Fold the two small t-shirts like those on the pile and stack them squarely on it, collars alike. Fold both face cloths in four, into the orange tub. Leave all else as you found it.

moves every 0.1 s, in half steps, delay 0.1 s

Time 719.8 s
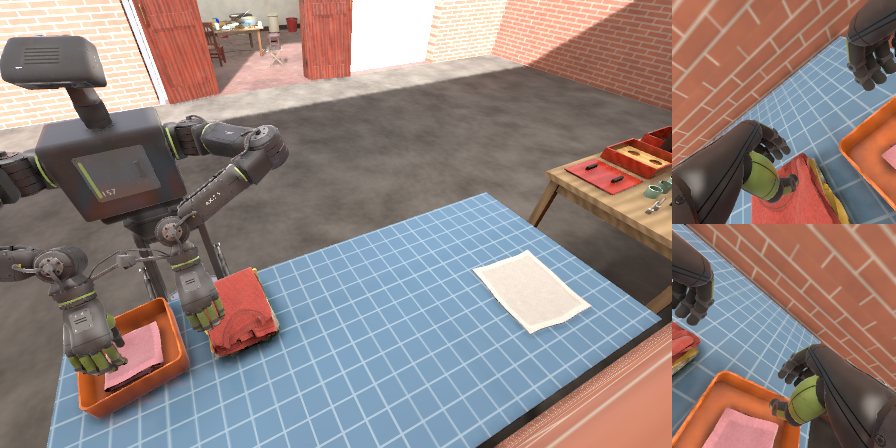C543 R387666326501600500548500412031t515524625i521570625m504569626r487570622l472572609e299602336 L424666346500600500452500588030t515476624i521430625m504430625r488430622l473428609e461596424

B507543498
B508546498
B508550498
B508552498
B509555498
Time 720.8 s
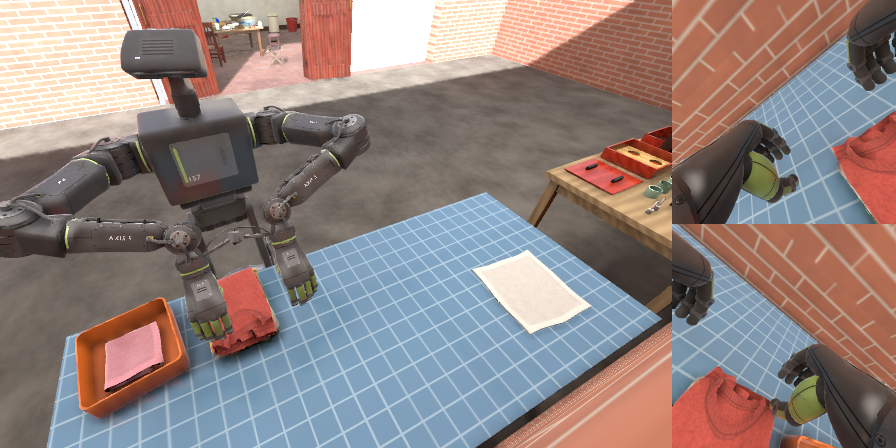C543 R442666345501600500547500412031t515524625i521570625m504569626r487570622l472572609e354602357 L479666365500600500454500589030t515476624i521430625m504430625r488430622l473428609e517596442

B511567497
B511568498
B512569498
B512569497
B511570497
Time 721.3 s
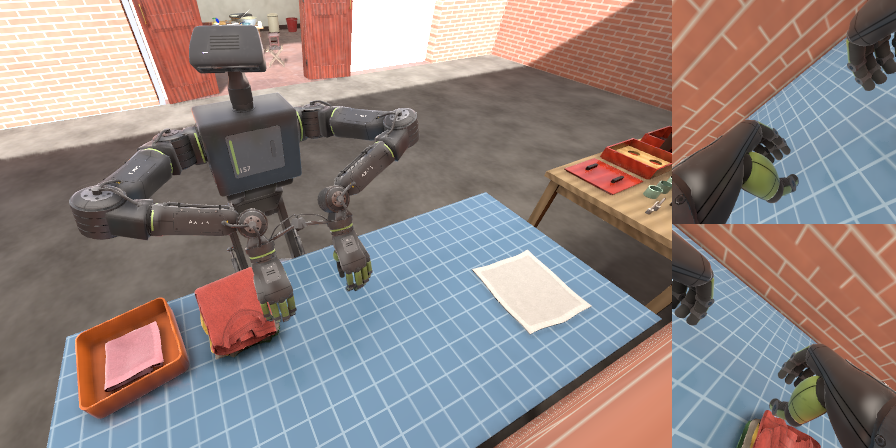C543 R476666356501600500546500411031t515524625i521570625m504569626r487570622l472572609e389602369 L514666376500600500455500589030t515476624i521430625m504430625r488430622l473428609e553596453

B511571497
B511571498
B511569498
B511569497
B512568497
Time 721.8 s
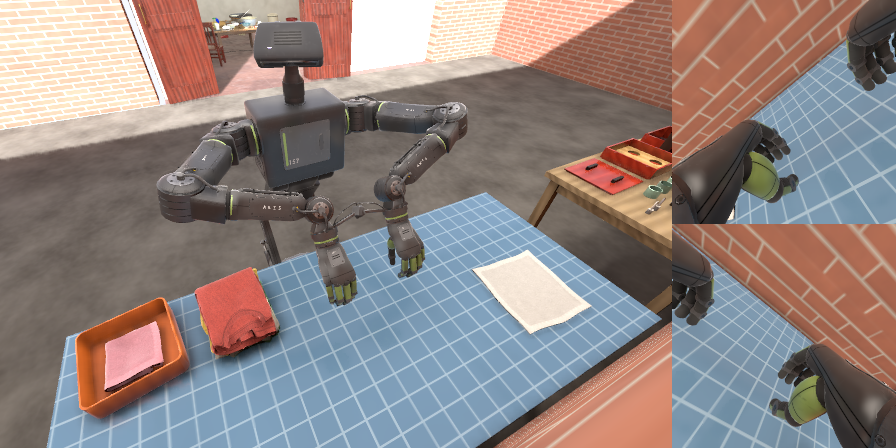C543 R512666368501600500545500411031t515524625i521570625m504569626r487570622l472572609e425602382 L550666387500600500456500590030t515476624i521430625m504430625r488430622l473428609e589596464

B511567497
B510566498
B510565498
B510562498
B510559498
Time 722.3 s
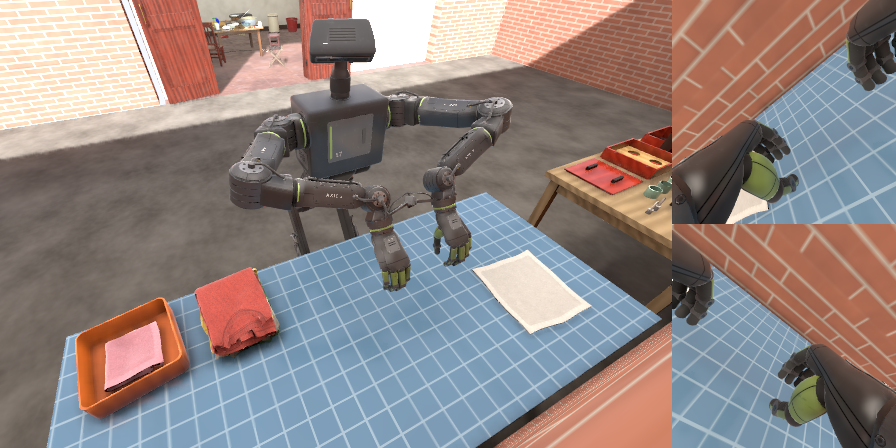C543 R545666378500600500544500410031t515524625i521570625m504569626r487570622l472572609e458602393 L584666397500600500456500590030t515476624i521430625m504430625r488430622l473428609e623596474

B510558498
B509555498
B508553498
B508549498
B508546498
